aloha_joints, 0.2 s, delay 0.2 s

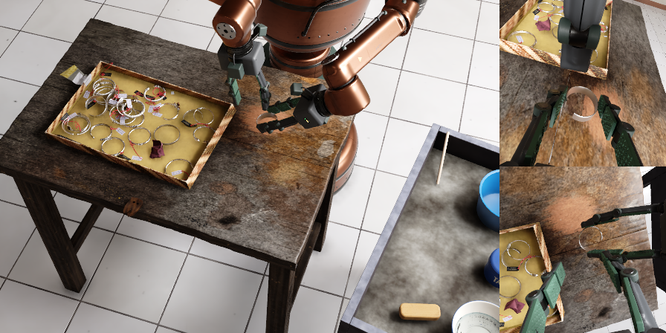R joints 35 116 -21 130 119 -74 84, 428 -417 181, 5 14 -99, 73 67 13, 64. L joints 98 -7 -66 43 128 -79 104, 444 -368 98, -59 -46 -66, -63 78 3, 53. Torso joints 326. Camera 1446 -956 1459, -53 28 -80, 46 89 0
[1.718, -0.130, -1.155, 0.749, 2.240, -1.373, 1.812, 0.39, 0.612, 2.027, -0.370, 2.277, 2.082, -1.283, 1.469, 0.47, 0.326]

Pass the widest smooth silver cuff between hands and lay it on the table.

[1.620, 0.013, -1.210, 1.079, 2.327, -1.492, 1.664, 0.34, 0.636, 2.272, -0.583, 2.249, 2.200, -1.142, 1.448, 0.39, 0.326]
